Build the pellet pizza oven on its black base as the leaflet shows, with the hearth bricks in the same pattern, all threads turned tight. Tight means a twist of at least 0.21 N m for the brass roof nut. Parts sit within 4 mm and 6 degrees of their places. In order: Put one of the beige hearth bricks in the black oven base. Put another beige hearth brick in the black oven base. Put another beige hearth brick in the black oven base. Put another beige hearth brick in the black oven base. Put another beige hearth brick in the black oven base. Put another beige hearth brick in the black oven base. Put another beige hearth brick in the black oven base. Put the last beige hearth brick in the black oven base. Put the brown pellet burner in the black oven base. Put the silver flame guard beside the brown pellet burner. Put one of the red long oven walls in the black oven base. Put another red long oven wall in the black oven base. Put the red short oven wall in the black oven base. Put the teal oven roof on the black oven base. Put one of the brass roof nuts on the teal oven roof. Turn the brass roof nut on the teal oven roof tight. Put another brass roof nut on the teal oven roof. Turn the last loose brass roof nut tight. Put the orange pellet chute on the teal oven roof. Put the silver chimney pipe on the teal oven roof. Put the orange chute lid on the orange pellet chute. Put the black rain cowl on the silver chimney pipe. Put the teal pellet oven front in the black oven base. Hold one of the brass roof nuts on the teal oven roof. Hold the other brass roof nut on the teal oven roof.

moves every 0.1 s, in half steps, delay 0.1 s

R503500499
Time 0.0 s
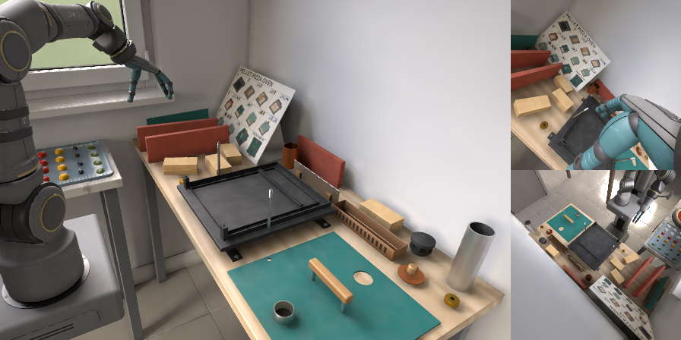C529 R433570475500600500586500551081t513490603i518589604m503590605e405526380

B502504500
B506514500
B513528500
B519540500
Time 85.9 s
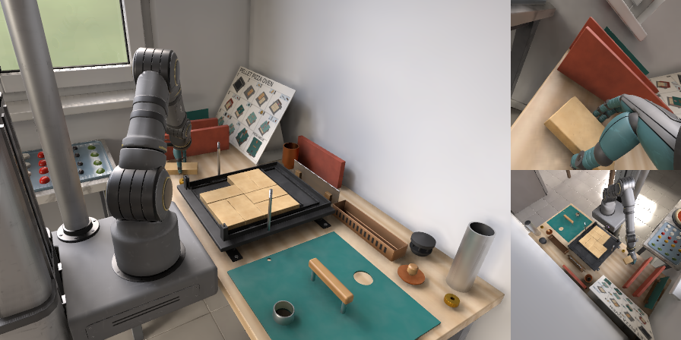C529 R439645519500600500489500599062t513502604i518577606m503577605e450544437

Rt500505500i500496500m500495500
Rt500505500i500496500m500495500
Rt500499500i500496500m500500499
Rt500499500i499500500
Rt500509500i499496500m500497500
Rt501520498i500490499m500493499
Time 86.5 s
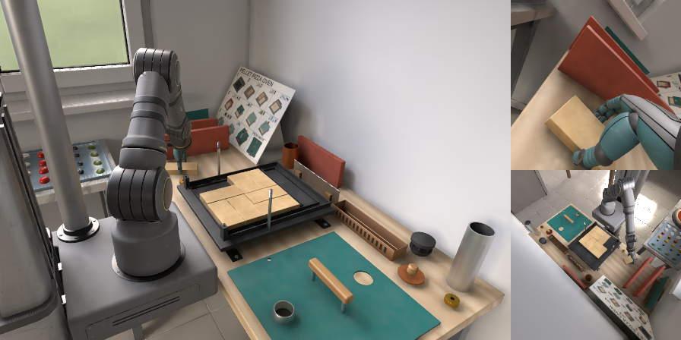C529 R439646519500600500488500599051t513508605i518571605m503572605e450544437

Rt501526497i500485499m500491499
Rt501524497
Rt501525496i499484498m500490499
hold
R501496498
R501484498
R501466498
R503432499498498499500
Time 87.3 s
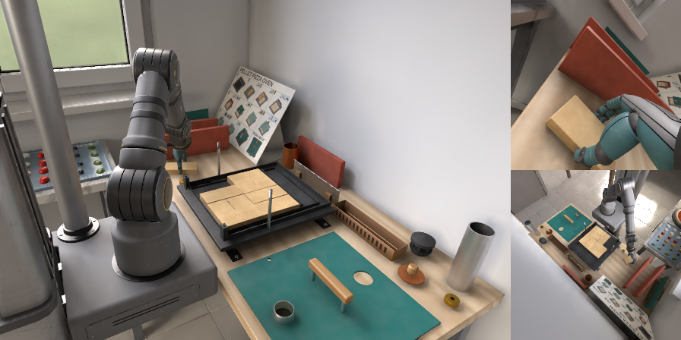C529 R439644519500600500488500599051t513508605i517571605m503571605e449544436

R503400497496494500500
R504374495494490499500
R504362491494488499500
R507356484495486498500
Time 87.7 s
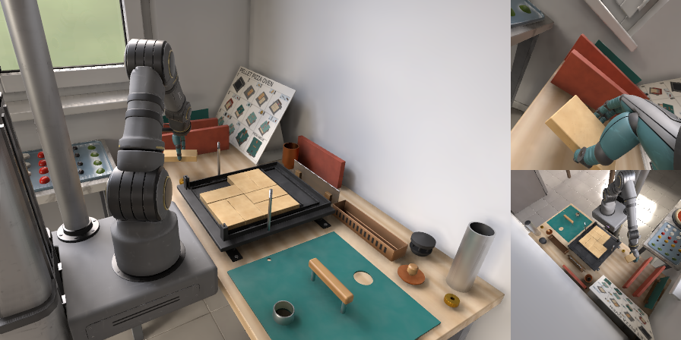C529 R440627519501600498484502599051t513508605i517571605m503571605e449537428

R511356474493486497500
R518362460493484497500
R525372443492486499500
R534398419492484499500
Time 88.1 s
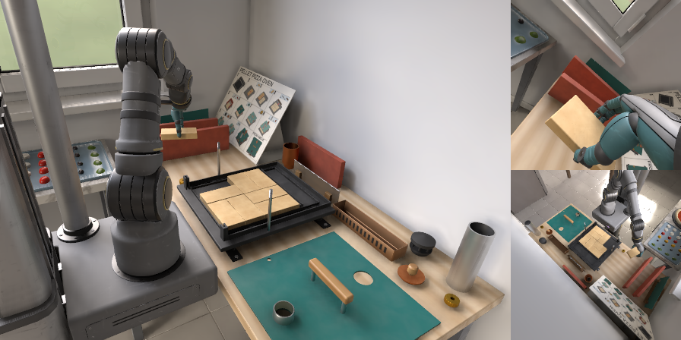C529 R442606513503600494477506597051t513508605i517571605m503571605e450531417

R541426398492484499500
R551456382493484497500
R560478376493486497500
R573492377492486499500
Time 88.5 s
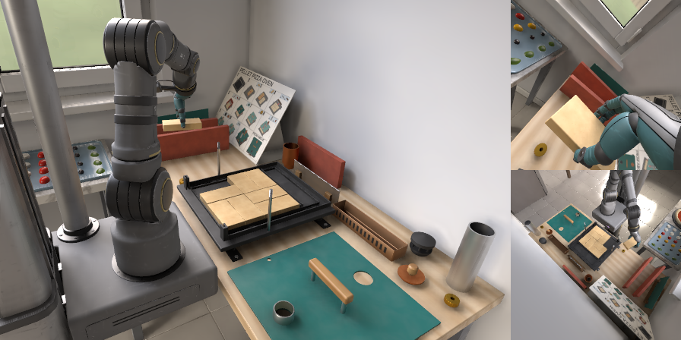C529 R449597497505599491469510594051t513508605i517571605m503571605e450526402

R585500385492486499500
R594516402492484499500
R597536421492484499500
R583570443492484499500
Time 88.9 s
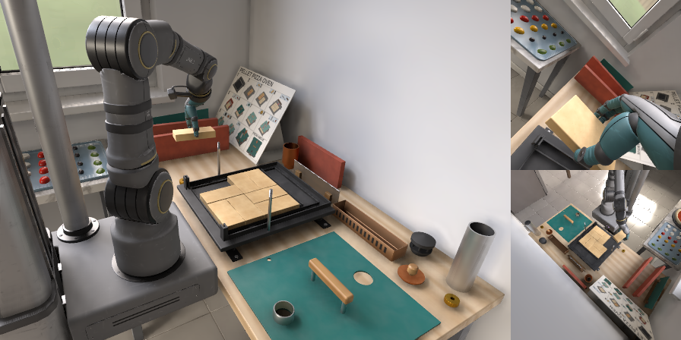C529 R463598481507599488461514591051t513508605i517571605m503571605e450525392

R564600461490486498500
R539620476493486497500
R524626486493488497500
R512612492495488498500
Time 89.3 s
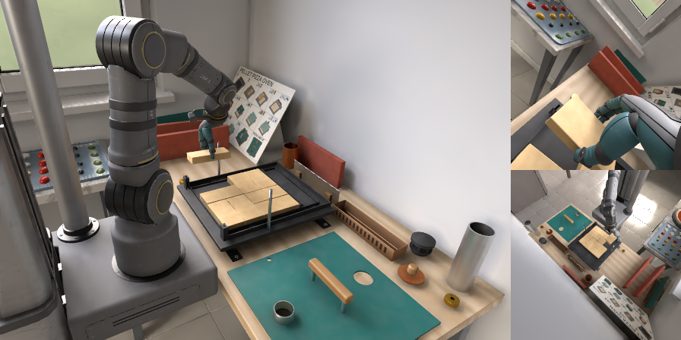C529 R471615476509598484454518587051t513508605i517571605m503571605e453526399

R509592495495490498500
R503560497
hold
R501510498
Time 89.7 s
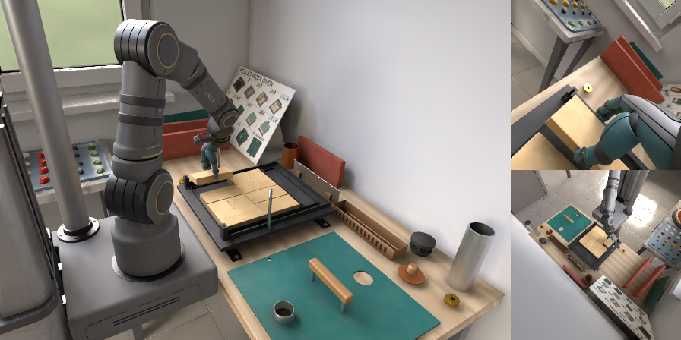C529 R472627475510598482451521585051t513508605i517571605m503571605e455528406

hold
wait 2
R503508499
R503518499501498498500e498504514
R504522500
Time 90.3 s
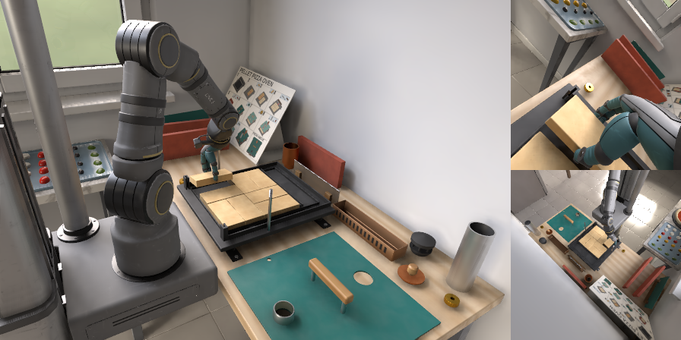C529 R472628475511598482451521585051t513508605i517571605m503571605e456528408

R506520501
R507512499
R509508495
R507510494
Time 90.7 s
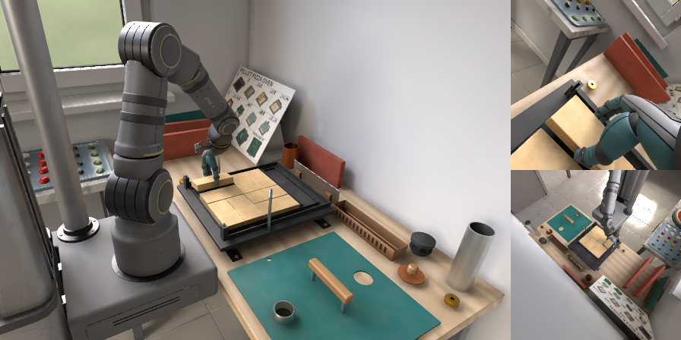C529 R472632475512598482450521584051t513508605i517571605m503571605e456529410

R505516494
R504514495
hold
R501502498
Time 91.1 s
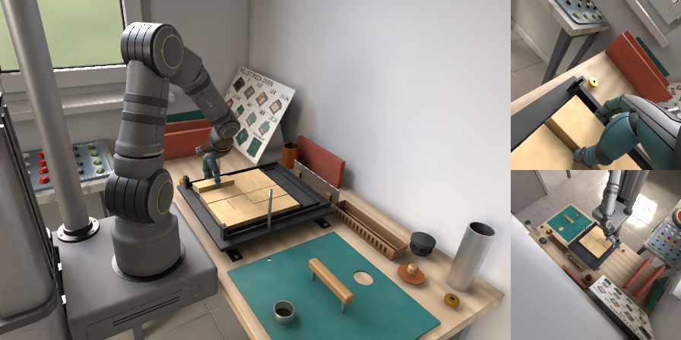C529 R473634475512598482450521584051t513508605i517571605m503572605e456529412

hold
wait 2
Rt500512499i500492500m500495499
Rt500499500i500499500m500499500
Ri500501500m500501500
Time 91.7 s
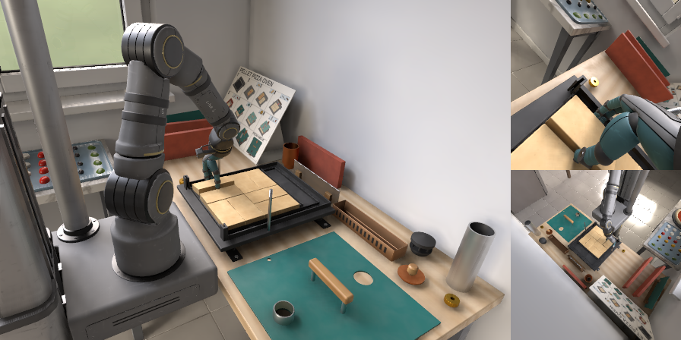C529 R473634474512598483450521584053t512507605i517572605m503572605e456529412

R503500499t500499500i500502500m500502500
Rt500499500i500502500m500502500
Rt500498500i500503500m500503500
Ri500503500m500503500
Rt500498500m500502500
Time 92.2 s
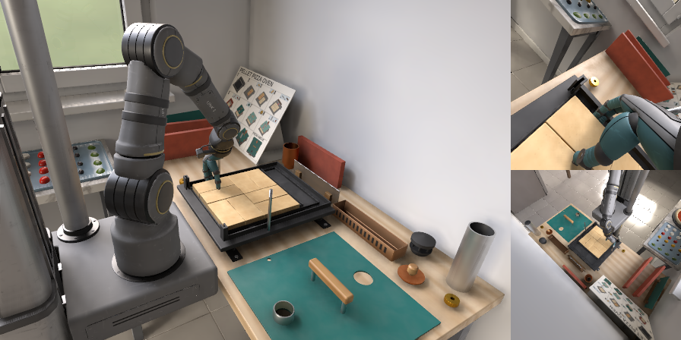C529 R473634474512598482450521584059t512504605i517576605m503576605e457529412

R501490498
R501472498
R519460493502508501500
R550460485504522502500
R587468473505536504500
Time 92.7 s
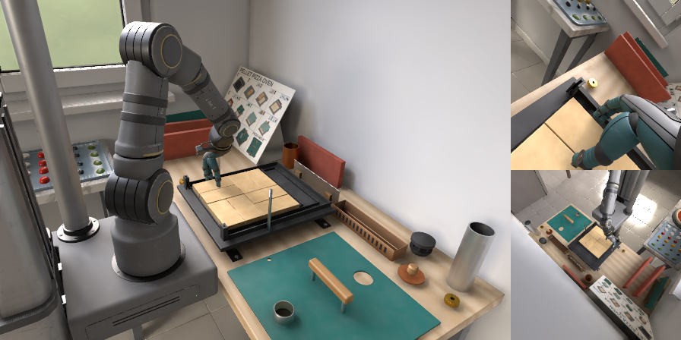C529 R474631474511598483452521585060t512503605i517576605m503576605e456528408

R615480464505546504500
R631488458505552502500
R637496454506554501500
R639498453506556501500
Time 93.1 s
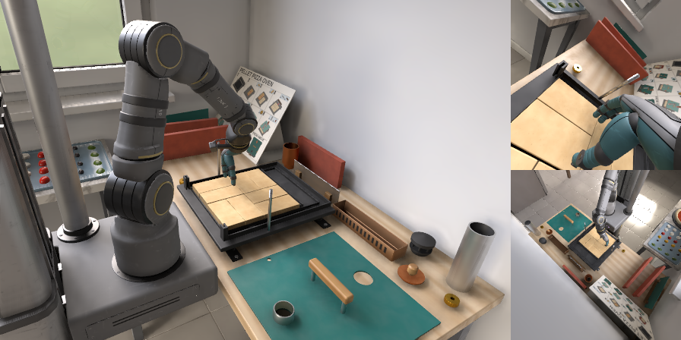C529 R488627470506598483470518594060t512503605i517576605m503576605e458528406

R639500453506556501500
R639500453506556501500
R639500455507556499500
R639500453507556499500
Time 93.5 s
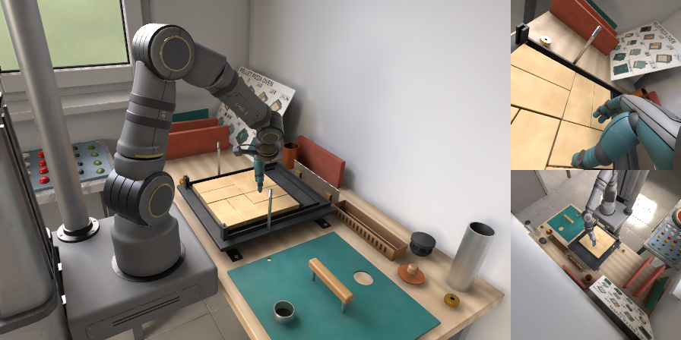C529 R513627462499599486503514599060t512503605i517576605m503576605e464530409

R639498455508556497500e541520527
R639498453508556497500
R637500454508556497500
R638500452506558496500
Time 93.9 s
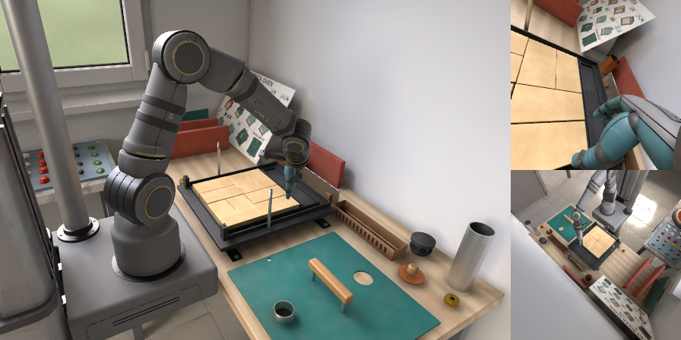C529 R532627456497599490529510595060t512503605i517576605m503576605e469532412

R637500454506558496500
R637500454507556494500
R637502454507556494500
R634506455507554494500
